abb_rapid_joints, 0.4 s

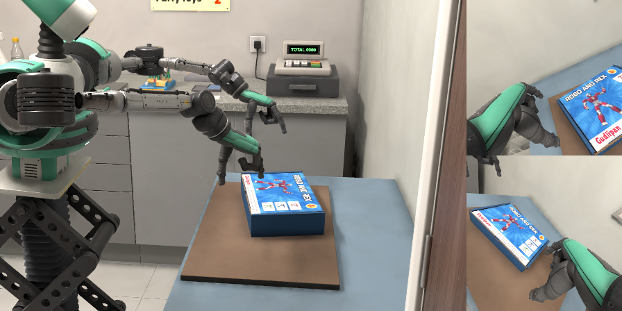R joints 126 59 -123 114 81 -43 39, 516 -162 182, 1 9 -100, 93 37 4, 55, tips 15 -1 125, 15 95 126, 6 44 74, -10 40 66, -21 39 59. L joints 90 65 -85 110 58 -50 60, 575 202 183, 17 -25 -95, -98 -1 -18, 60, tips 15 4 125, 15 -99 125, 6 -43 74, -10 -40 66, -22 -39 60. Torso joints 275. Camera 561 -1397 654, -5 95 -32, 100 5 0
T_ROB_R: MoveAbsJ [126.1,59.4,-122.8,114.4,81.3,-42.9,39.4], vmax, fine, tool0;
T_ROB_R: g_MoveTo 55.3;
T_ROB_R: Set_thumb [14.7,-1.0,124.7];
T_ROB_R: Set_index [14.8,94.7,125.7];
T_ROB_R: Set_middle [6.3,43.8,74.3];
T_ROB_R: Set_ring [-10.1,39.9,66.1];
T_ROB_R: Set_little [-21.4,39.2,59.2];
T_ROB_L: MoveAbsJ [90.1,65.2,-85.3,110.2,58.2,-49.7,60.2], vmax, fine, tool0;
T_ROB_L: g_MoveTo 60.2;
T_ROB_L: Set_thumb [14.6,4.4,124.7];
T_ROB_L: Set_index [14.8,-98.5,125.2];
T_ROB_L: Set_middle [6.1,-43.2,74.5];
T_ROB_L: Set_ring [-10.0,-40.2,65.6];
T_ROB_L: Set_little [-21.7,-38.7,59.5];
Set_torso [274.9];

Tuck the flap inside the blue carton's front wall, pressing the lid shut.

Stop;
